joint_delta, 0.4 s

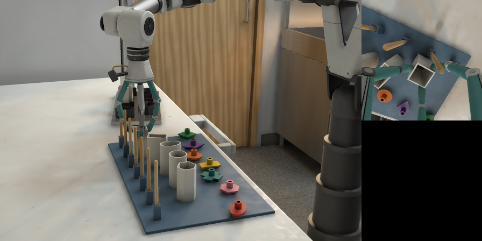R joints 85 41 -96 83 -93 80 -38, 571 -175 946, 0 0 -100, -17 -99 0, 41, tips 0 -25 199, 24 14 200, -25 15 199. Torso joints 446. Base. Camera 903 1022 1425, -33 -88 -34, -94 35 0

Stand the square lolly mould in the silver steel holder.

R534536513532519540475484t500507499i490495497m509495498 B500500500
